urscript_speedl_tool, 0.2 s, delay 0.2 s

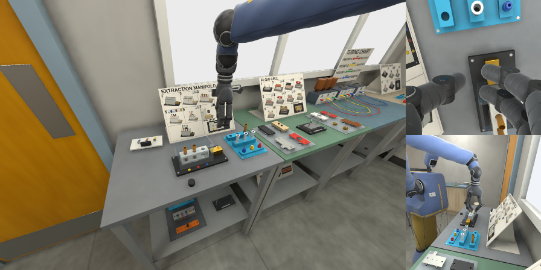R 84 313 566, -1 100 -2, 17 -1 -99, 18, tips 0 -21 177, 15 19 178, -15 19 178. Base. Head -1 34. Camera 1376, 0 57 82, 100 0 0

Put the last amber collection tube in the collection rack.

speedl(in_tool([0.198, -0.097, 0.024, 0.00, 0.00, 0.00]), a=5)
rq_move(226)
set_thumb([0.000, 0.000, 0.000])
set_index([0.000, 0.000, 0.000])
set_middle([0.000, 0.000, 0.000])
set_base([0.000, 0.000, 0.00])
set_head([0.00, 0.00])
